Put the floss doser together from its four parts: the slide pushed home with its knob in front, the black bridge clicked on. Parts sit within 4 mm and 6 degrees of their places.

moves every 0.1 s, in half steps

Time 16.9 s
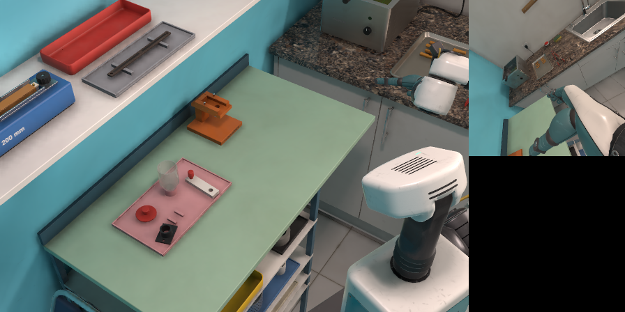C545 R599737544442541571581540543096t515488623i521606624m504606625r487607622l472604602e674708465

R494496501
hold
Ri501500500r500489501l500498501
Ri502500500m501500500r500458494l502476507
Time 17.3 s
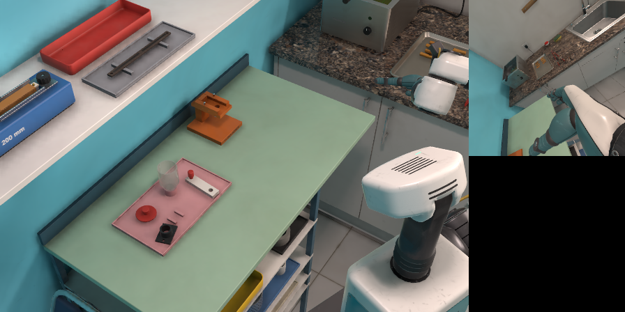C545 R599737544442541571581540543096t515488623i522605624m504606625r487599622l472602603e674708465

Ri502500500m502500500r502437467l506446496
R495498498m502500500r503450448l507440468
Rl505463455
Rl501490465
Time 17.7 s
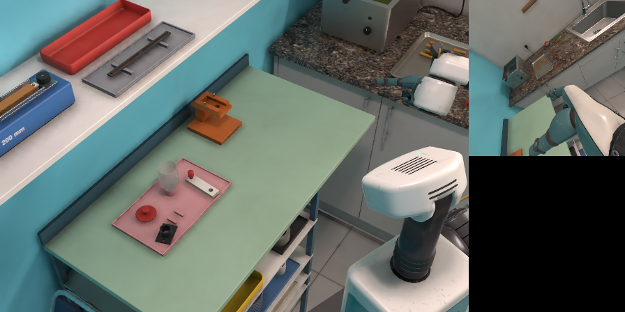C545 R599737544442541571581540543096t515488623i523606624m506606625r490539572l479538570e674709466

Rl500500486
Rr500501495l500501494
B500498503
B500494510
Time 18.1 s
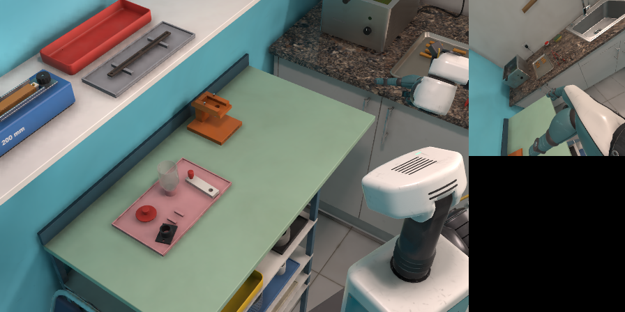C545 R598737544442541570581540544096t515488623i523606624m506606625r490540567l479539560e674709466

B500488519
B500482529
B500476538
B500471547
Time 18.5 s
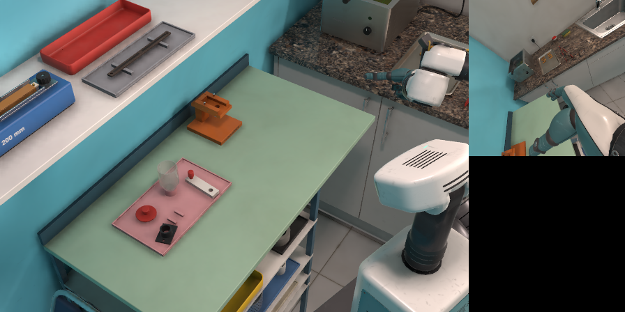C545 R591737551435541564576540551096t515488623i523606624m506606625r490540566l479539560e675710479

B500466555
B500462561
B501459565
B501458569
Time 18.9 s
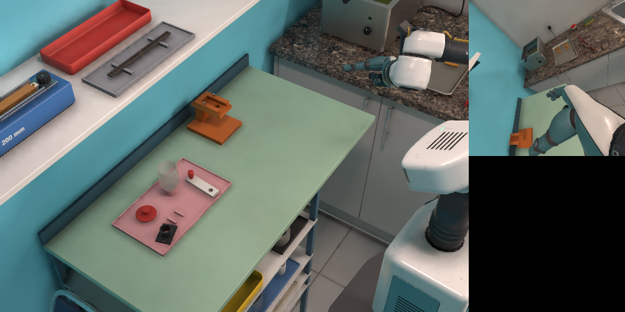C545 R579737561425541553566540563096t515488623i523606624m506606625r490540566l479539560e672709506

B501456572
B502455573
B502454574
B501455573
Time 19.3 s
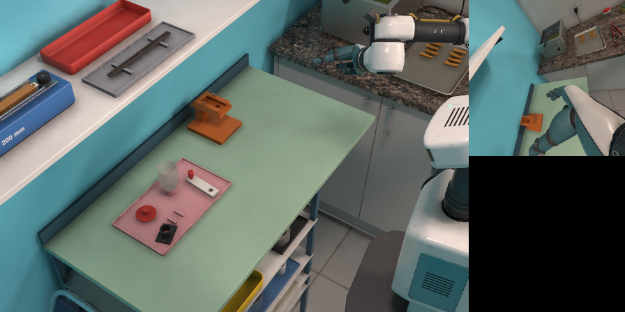C545 R556737571415541532549540578096t515488623i523606624m506606625r490540566l479539560e662709538

B501457569
R493494494 B501459566
B501462561
B500467554
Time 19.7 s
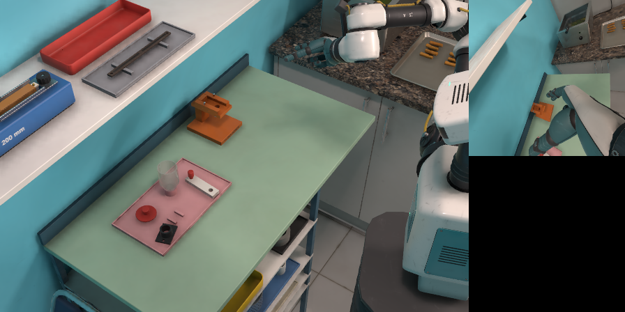C545 R537737576410541515532540586096t515488623i523606624m506606625r490540566l479539560e647708564

B500471547
B500477538
B500482529
B500488520
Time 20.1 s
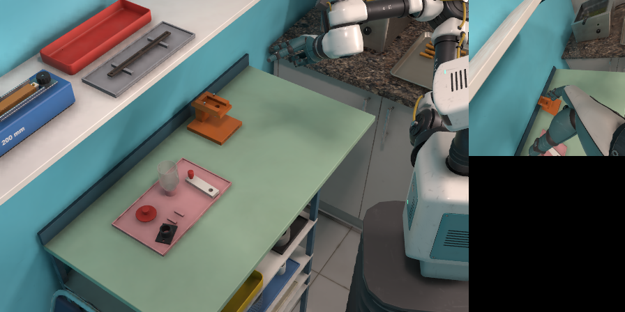C545 R526737576409541505523540589096t515488623i523606624m506606625r490540566l479539560e635707577

B500494510
hold
hold
hold
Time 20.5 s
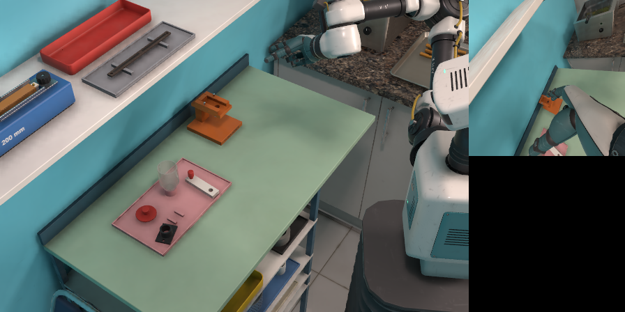C545 R524737575409541504522540589096t515488623i523606624m506606625r490540566l479539560e633708579

hold
hold
R497498497
R494500492496500502500
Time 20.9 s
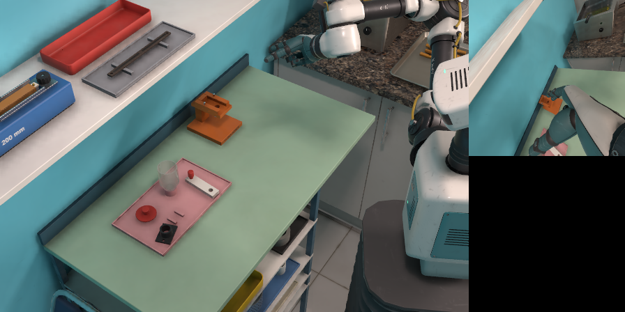C545 R524737576409541504522541589096t515488623i523606624m506606625r490540566l479539560e633709580

R489508481488498503500
R481520467477494503500
R475530454464492507500
R470536441451492509500
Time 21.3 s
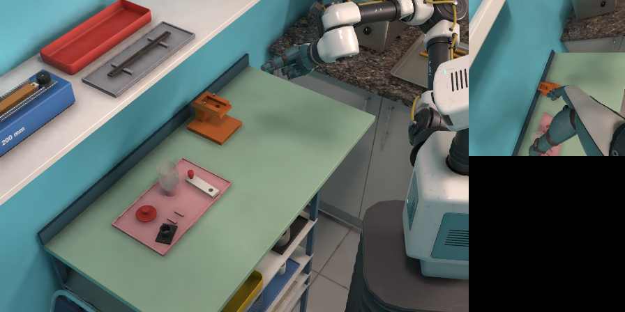C545 R521742568407536491516560579096t515488623i523606624m506606625r490540566l479539560e631713582

R467540430439492510500
R465540417426496511500
R465534406413498510500
R468524403403502508500
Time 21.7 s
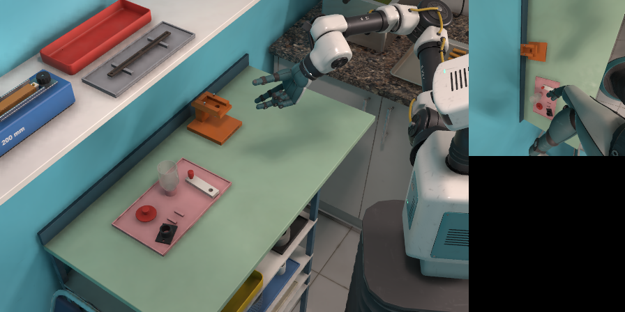C545 R514750550405517474508594532096t515488623i523606624m506606625r490540566l479539560e626722587

R469512405391506507500
R468500413381510503500
R467488431376516496500
R466482454368522489500
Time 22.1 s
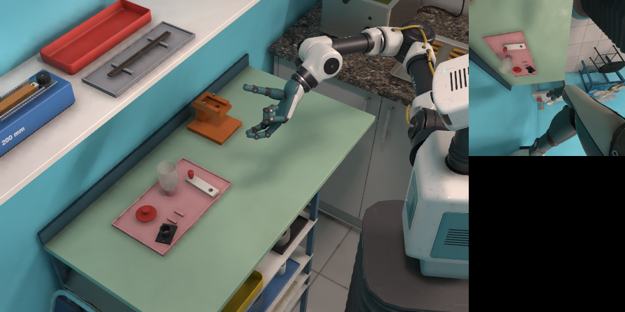C545 R508750535403496478506589456096t515488623i523606624m506606625r490540566l479539560e620740590

R465480476361526483500e479624496
R462484504361528478500e486624489
R459496531360532475500
R458516554360534470500
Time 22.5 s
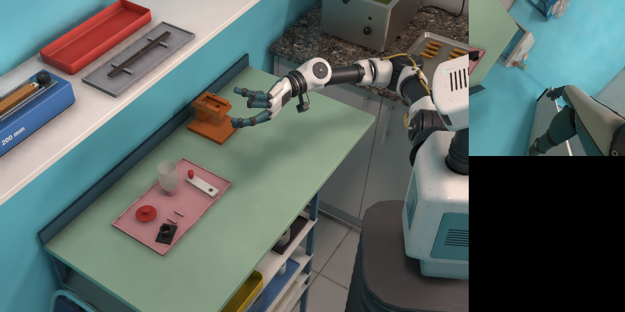C545 R500749539400506507492491401096t515488623i523606624m506606625r490540566l479539560e618764589

R461540570363534467500
R467564578368536464500
R475586581375536464500
R484604577382536467500
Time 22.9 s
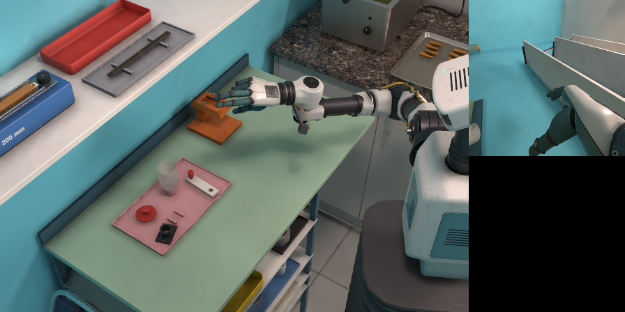C545 R494766557410542509459420456096t515488623i523606624m506606625r490540566l479539560e620784581

R493620569391536465500e522578451
R502622554402534467500
R508628542412532469500
R513610529425530474500
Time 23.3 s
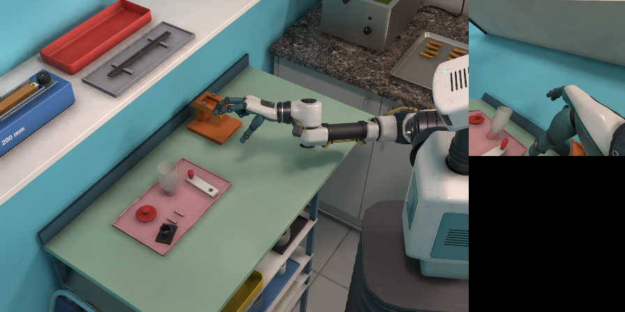C545 R496794568422562491438426527096t515488623i523606624m506606625r490540566l479539560e625799571

R519600518437526476500
R519582509452520480500
R515562504465516485500
R509540500478510490500
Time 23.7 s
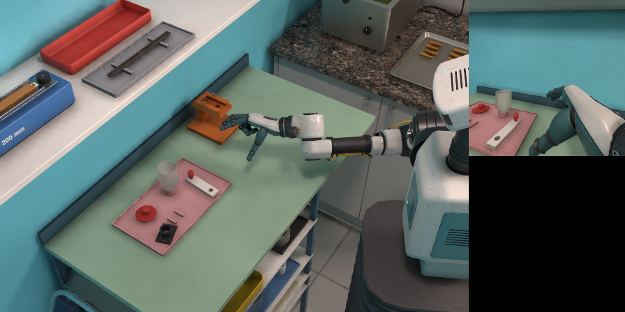C545 R500810570428566480436447556096t515488623i523606624m506606625r490540566l479539560e629806564

R504516498489504494500
hold
R499498498
R499498498
hold
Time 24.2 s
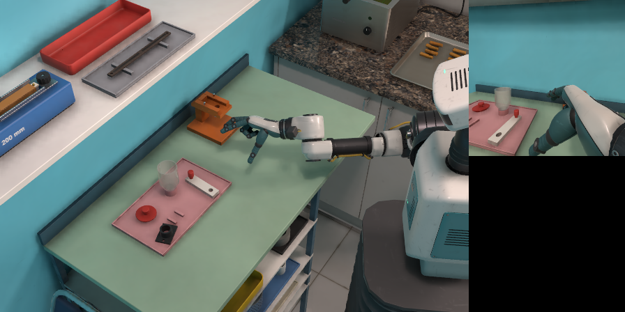C545 R500812570429567478436452560096t515488623i523606624m506606625r490540566l479539560e629806563

hold
hold
R498494495
hold
hold
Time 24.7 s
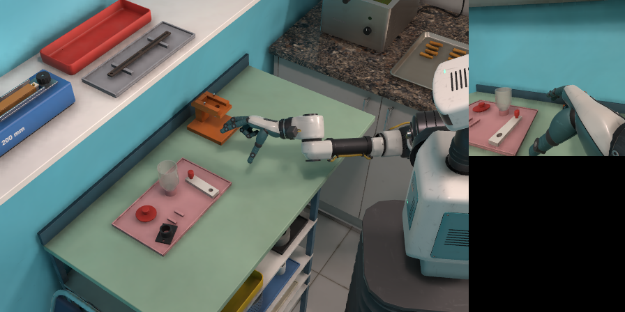C545 R500812569429567478436452560096t515488623i523606624m506606625r490540566l479539560e629806563

hold
R475500498497496493500t500510501i500486501m500489500
R451502498494490485500t500512501i500485501m500488500
R441502496493484479500t500514501i501488500m500488500
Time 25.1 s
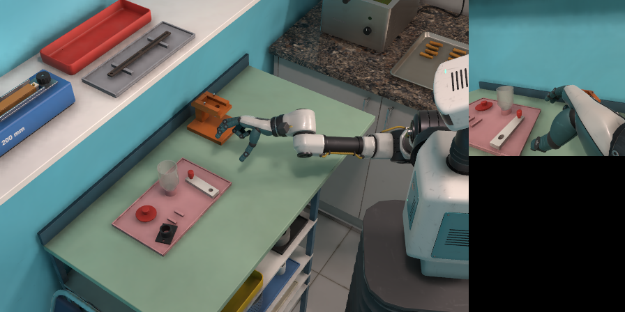C545 R494813569435571472430459558080t515498624i523592625m506596625r490540566l479539560e622809561

R443502495491480475500t500512500i501489500m500488500
R447502495492478473500t500512500i500495500m500488500
R450502496494478472500t500505500i500495500m500495500
R450500496495480474500t500504500i500497500m500496500
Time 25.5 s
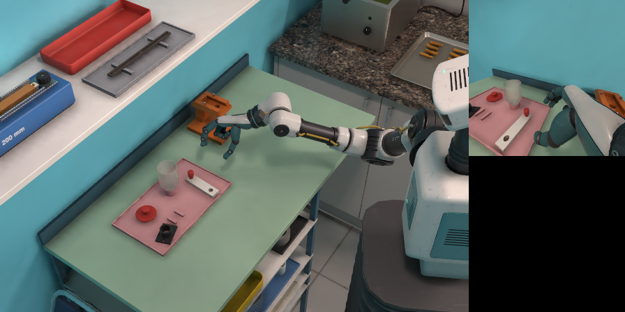C545 R484814568453579460416475549060t515510624i524585625m506584625r490540566l479539560e602809560

R449500494495480474500t500507500i500495500m500496500r500500499l500500499
R445500494497478473500t500502500i500498500m500497500r500500499l501500500
R442500493498480475500t500509499i499495499m500495499r500500499l500500499
R448500492498486481500t500498500i500501500m500501500r500500501l500500501
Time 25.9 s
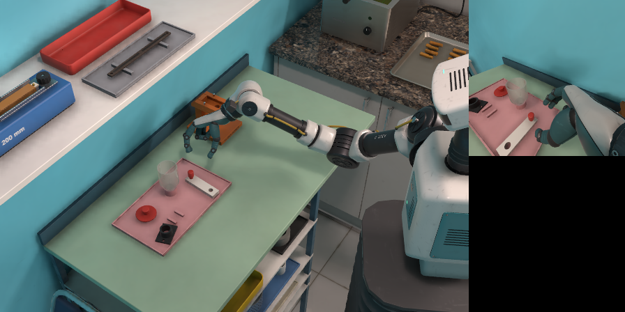C545 R471815567479584450406496534048t515516624i523579625m506580625r490540565l479539559e578803554

R460500494501492488500m500501500
R478498495502496495500
hold
hold
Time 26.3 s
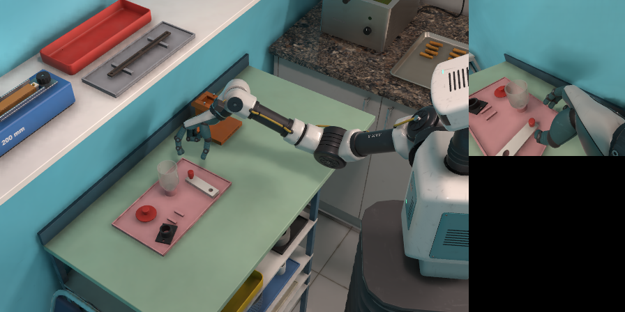C545 R467816566483585450405500531054t515512624i524582625m506581625r490540567l479539560e568798550

hold
hold
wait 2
R504496498
R505496498
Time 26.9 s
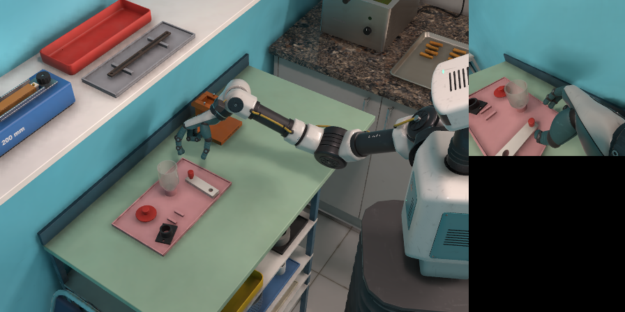C545 R467816567483585450405500531054t515512624i524582625m506581625r490540567l479539560e568799550

hold
hold
hold
R498518486t500505500i500495500m500495500
R494538472499500498500
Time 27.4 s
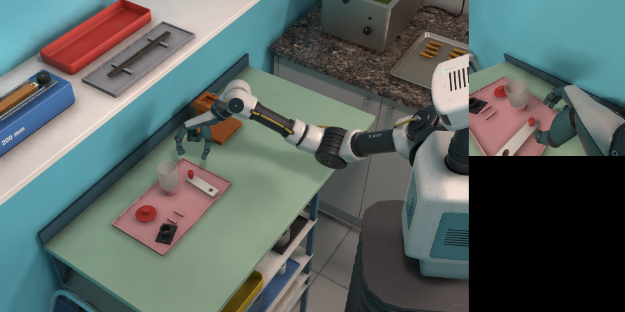C545 R467818566483585450405500531052t515513624i524581625m506580625r490540567l479539560e569799550

R494546468t500505500i500495500m500495500
R494538472t500504500i500495500m500495500
R497530477t500504500i500495500m500495500
R497520484t500504500i500495500m500495500
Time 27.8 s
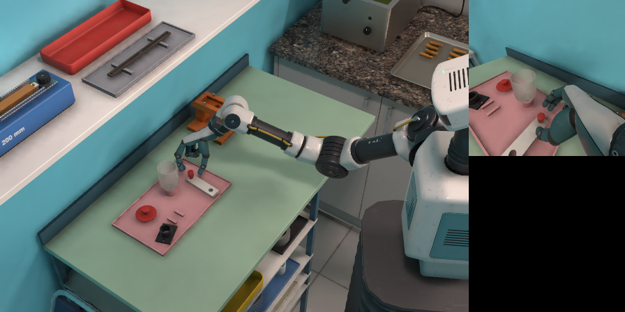C545 R465827560484585450405501531039t515519625i524573625m506573625r490540567l479539560e568803545

R500510489t500504500i500495500m500495500
Rt500504500i500495500m500495500
Rt500505500i500495500m500495500
Rt500505500i500494500m500495500
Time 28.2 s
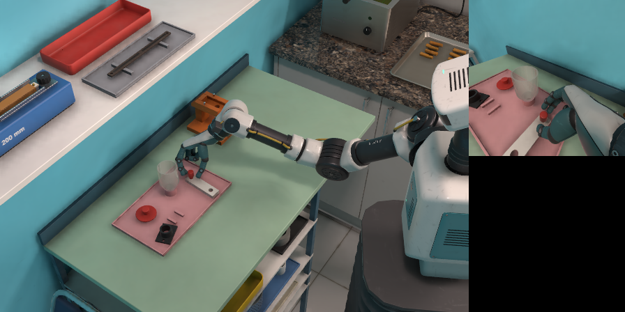C545 R465829559484585450405501531028t515524625i524567626m506567625r490540567l479539560e568803544

Rt500505500i500494500m500495500
Rt500505500i500494500m500495500
Rt500505500i500494500m500495500
Rt500505500i500494500m500495500
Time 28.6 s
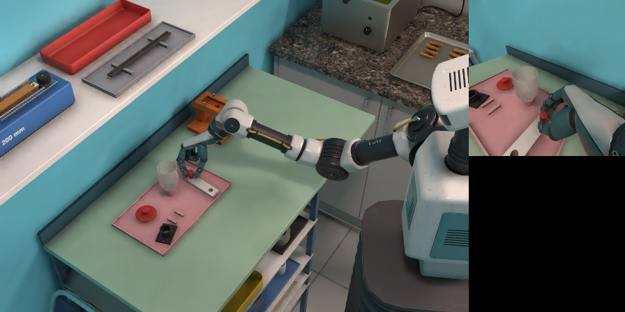C545 R465829559484585450405501531015t515530625i524560626m506561625r490540567l479539560e568803544

Rt500505500i500494500m500495500
Rt500500499i500499500m500495500
Rt500505498i499496498m500498499r500500499l500500499
Rt501513496i498493497m500497497r500500497l500500498
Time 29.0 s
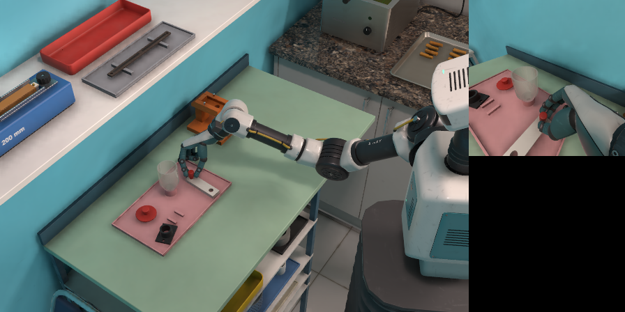C545 R465829559484585450405501531013t515530625i524558626m506557626r490540566l478539560e568803544

Rt501519495i498491497m500495497l501500497
Rt501515496i499493498m500496498r500500497
Rm500495498r500500497l501501497
R501494497i498491497r500500497
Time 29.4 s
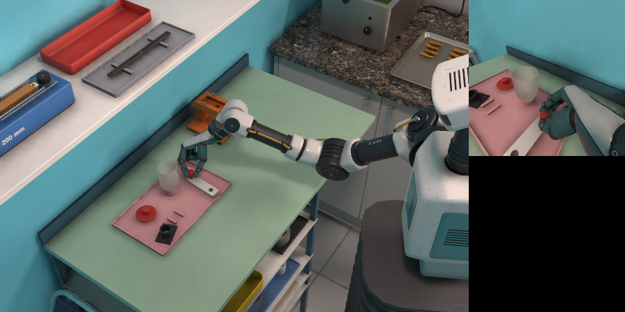C545 R465829559484585450405501531010t515532624i525558626m506558625r490540563l479540556e568803544

R501486497r500500497l500500498
R501476497t502514496r500500497l500500498
R502462499
R502454499i498492497r500501497l500501498
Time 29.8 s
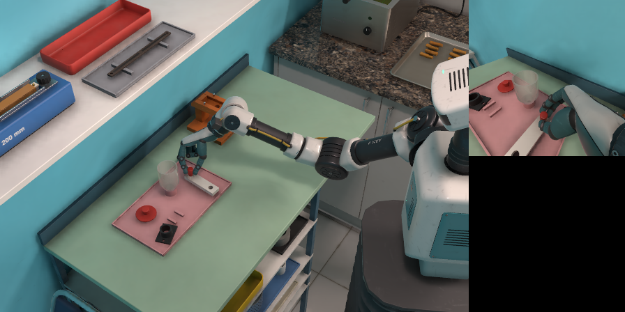C545 R465825559484585450405500531010t515532624i524557626m506558625r490540559l479540554e568803544

R504460498
R503470497
Rm499494497r499501499l500501498
hold
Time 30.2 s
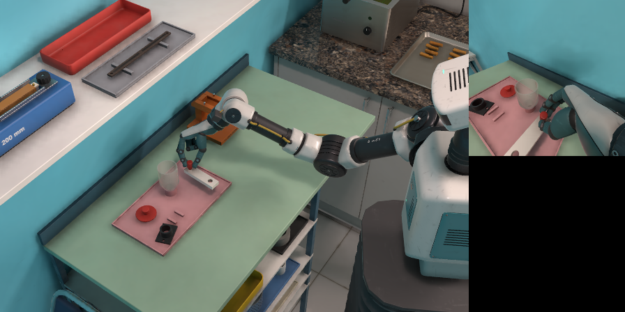C545 R465819559484585450405500531010t515532624i524557626m506558625r490541557l478541552e567801545

Rt503515495i498491497r500501499
Rr500502499
R506494499500502500500t503516495
R524492509500518500500
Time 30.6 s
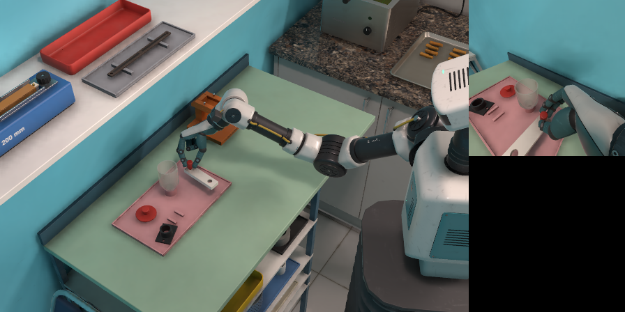C545 R465819559484585450405501532010t515532624i524558626m506557625r490543556l478542551e567802545

R545492517500536500500t502516495i498490496
R557494521500548500500m500494497
R557496521499556498500t502518494m500493497
R551500517499560498500t503518494
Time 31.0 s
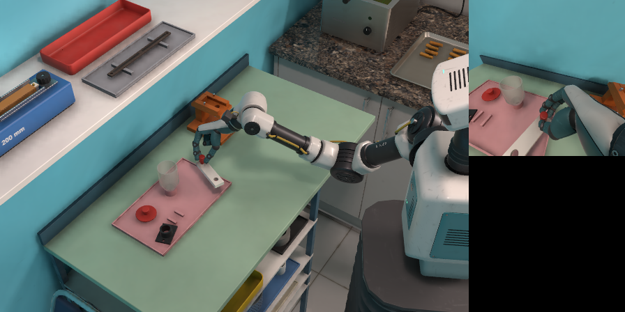C545 R474818564470585457418501557010t515532624i524557626m506557625r490543556l478542551e581810545

R546500515499560498500
R543500514499560498500
R542500512499560498500
R542502512499560498500
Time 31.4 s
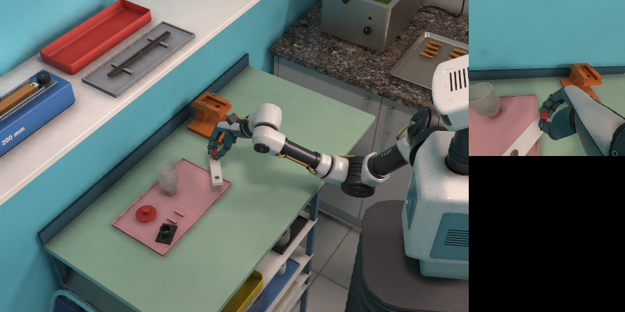C545 R485819568453585476457502590010t515532624i524557626m506557625r490543556l478542551e586817537

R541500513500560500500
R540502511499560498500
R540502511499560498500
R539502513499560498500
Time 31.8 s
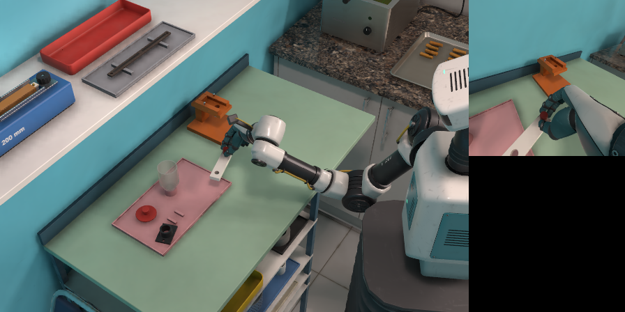C545 R493819572447585498500503600010t515532624i524557626m506557625r490543556l478542551e584820527

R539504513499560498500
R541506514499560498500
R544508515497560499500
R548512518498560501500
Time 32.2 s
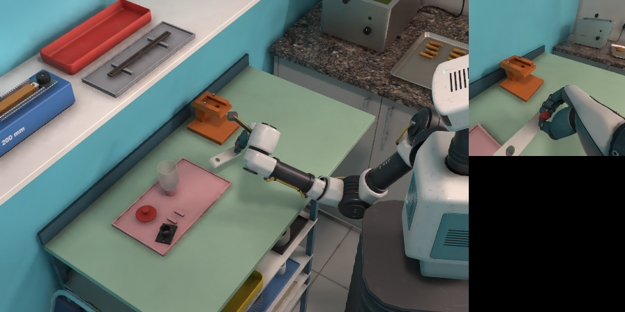C545 R503821577451585520544504590009t515533624i525557626m506556624r490543556l478542551e581819523

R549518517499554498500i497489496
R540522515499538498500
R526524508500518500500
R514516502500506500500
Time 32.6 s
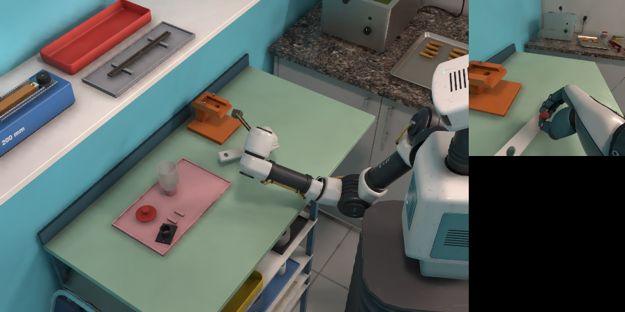C545 R511826581459585533568504573008t515533624i525558626m506556624r490543556l478542551e581820523

hold
hold
hold
R491496510494496492500
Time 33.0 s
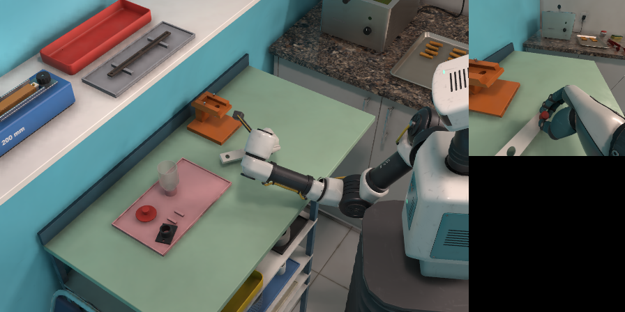C545 R511827581460586532568504573008t515533624i525558626m506556624r490543556l478542551e582820524

R484496523486492484500
R481494526483490481500
R482496523485488480500
R481496522484488479500
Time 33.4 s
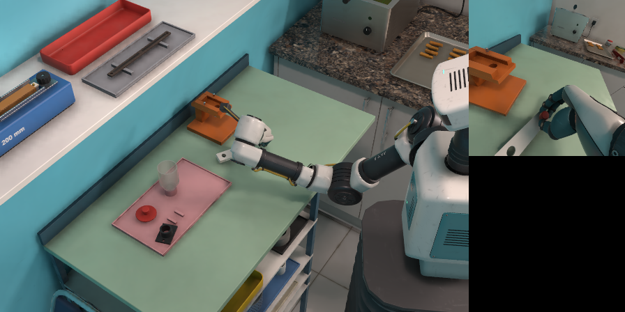C545 R507828587471594519562503578008t515533624i525558626m506556624r490543556l478542551e575814530

R483494521484488479500i497488495m500495498
R482494519488490483500
R486496517492492486500
R491496510
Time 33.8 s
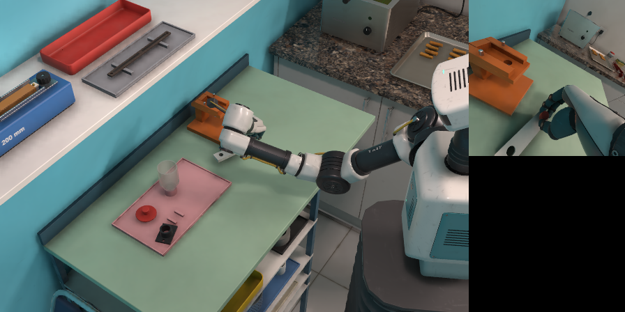C545 R504828591482598509557503582008t515533624i525558626m506556624r490543556l478542551e568807535

hold
hold
hold
R503500497498500501500
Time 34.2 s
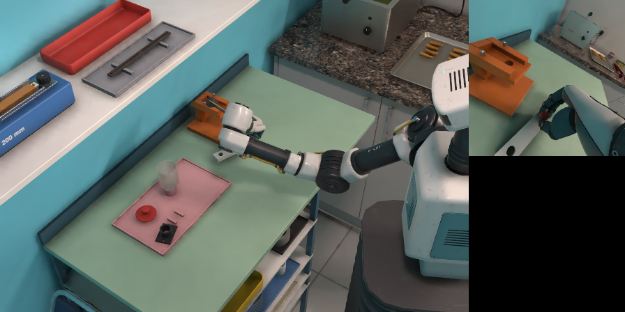C545 R504828591482598509557503582008t515533624i525558626m506556624r490543556l478542551e567807535

R503506497497498499500
R503506497
R501504497500500500500
R501502497
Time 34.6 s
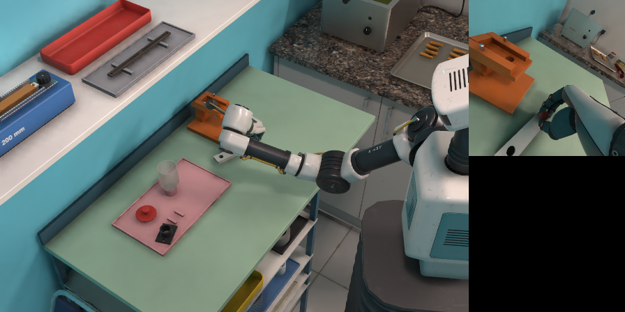C545 R504830591483598507557504582008t515533624i525558626m506556624r490543556l478542551e568807535

R501500497
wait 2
Rt502513496i498490497m500497499
Rt501504499i499497499m500499500
Rt500499500i500501500m500501500
Rt500497500i500503500m500503500
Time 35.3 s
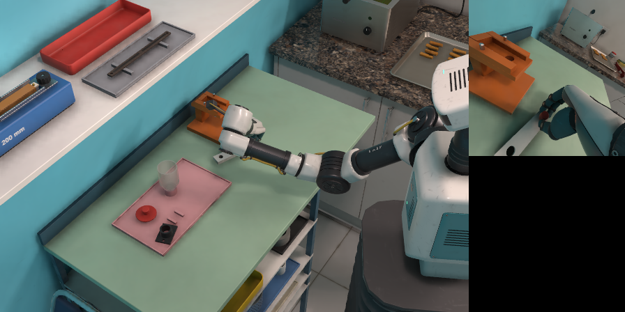C545 R504830591483598507557504582011t515532624i525559626m506557625r490543556l478542551e568807535

Rt500495500i500505500m500505500
Rt500483500i500517499m500520500r500498504l500498504
Rt500481500i499522499m500524500r500499504l500499503
Rt500486500i499516499m500518500r500498507l501498505
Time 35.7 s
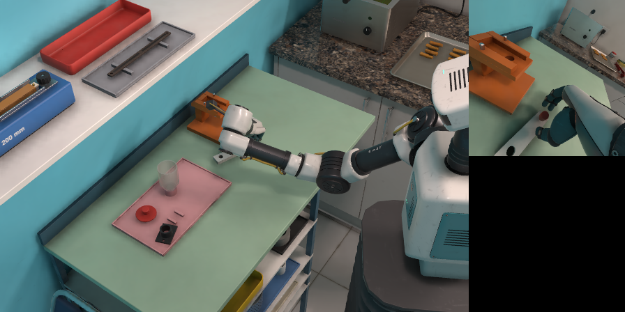C545 R504830591483598507557504582048t515515624i525579625m506579625r490542559l478540554e568807535

Ri499507500m500507500
Rr500500503l500500502
Rr500500502l500500502
Rr500500502
Rl501499502
Rr500500502l500500502
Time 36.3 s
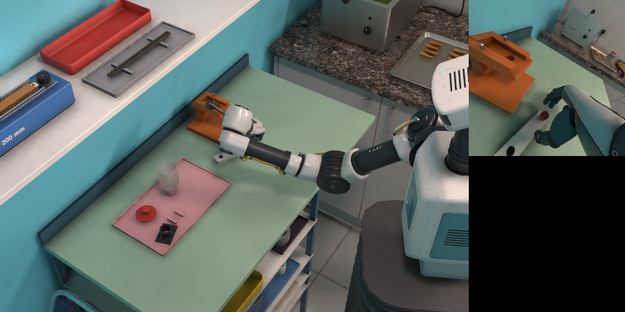C545 R504830591483598507557504582055t515511624i524582625m506582625r490541565l479539558e568807535

R504494498
R507478497l500500501
R512464497501498502500
R513464499504488505500
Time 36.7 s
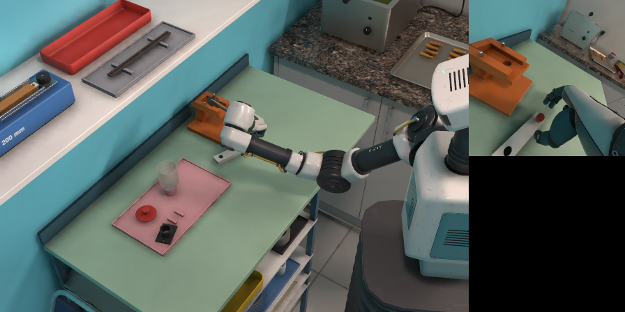C545 R505826591481598508555504583055t515511624i524582625m506582625r490541566l478539560e568807536

R513474499506478508500
R511482500507472510500
R511486500508470512500
R511488500508470512500
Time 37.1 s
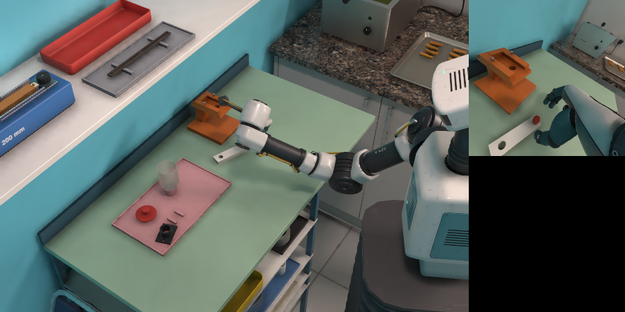C545 R507823591472596508536503593055t515511624i524582625m506582625r490541566l478539560e577812538

R509488500506470513500
R509488500506472513500
R510488502506472513500
R510488502504470514500
